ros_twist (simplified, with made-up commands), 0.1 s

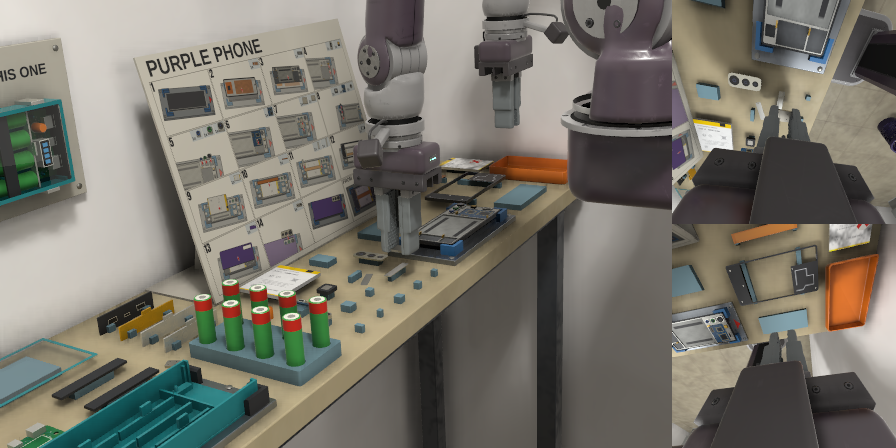R 371 -256 127, -1 0 -100, 0 -100 0, 12. L 359 109 48, 0 1 -100, -100 -1 0, 17. Base. Camera -137 954 394, 54 -78 -31, -83 -55 -7

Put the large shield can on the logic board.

right_twist: {linear: {x: 0.000, y: 0.000, z: 0.000}, angular: {x: 0.00, y: 0.00, z: 0.00}}
right_gripper: {position: 0.012}
left_twist: {linear: {x: -0.010, y: -0.241, z: -0.001}, angular: {x: 0.00, y: 0.00, z: 0.00}}
left_gripper: {position: 0.010}
cmd_vel: {linear: {x: 0.000, y: 0.000}, angular: {z: 0.00}}
